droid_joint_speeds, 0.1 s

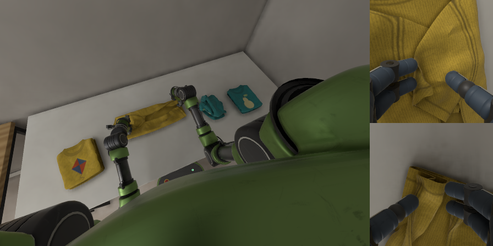R joints -3 4 108 15 -61 156, 587 -171 37, 22 0 -97, -89 -41 -20, 28, tips 0 -23 144, 12 23 145, -12 23 146. L joints -4 -14 122 14 -42 154, 526 177 50, 47 1 -88, 82 -37 43, 31, tips 0 24 145, 12 -24 147, -12 -23 146. Torso joints 560. Base. Camera 89 -24 764, 39 -17 -90, -39 -92 0

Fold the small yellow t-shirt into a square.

[0.02, 0.13, -0.08, 0.02, -0.26, 0.09, 0.78, 0.000, -0.004, 0.011, 0.000, 0.000, 0.000, 0.000, 0.000, 0.000, 0.00, 0.00, 0.00, 0.00, 0.00, 0.00, 0.76, 0.000, 0.000, 0.000, 0.000, 0.000, 0.000, 0.000, 0.000, 0.000, 0.000, 0.000, 0.000, 0.00]
